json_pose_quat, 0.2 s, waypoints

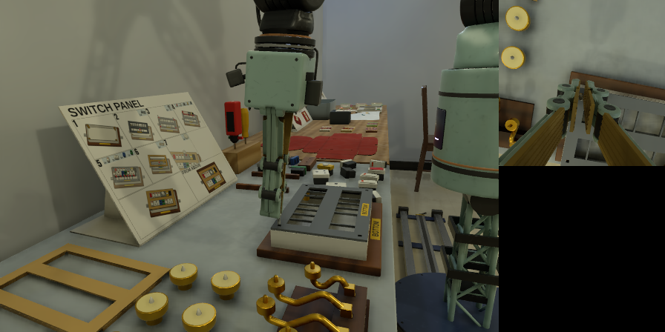R 461 656 94, 10 2 -99, 6 -100 -1, 7. Base. Camera 291 1153 304, 37 -89 -26, -93 -38 -5
{"arm": {"position": [0.461, 0.656, 0.094], "rotation": [0.006, -0.998, -0.032, -0.051], "gripper": 0.007}, "base": [0.000, 0.000, 0.000]}

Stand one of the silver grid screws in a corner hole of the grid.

{"arm": {"position": [0.461, 0.656, 0.093], "gripper": 0.005}}
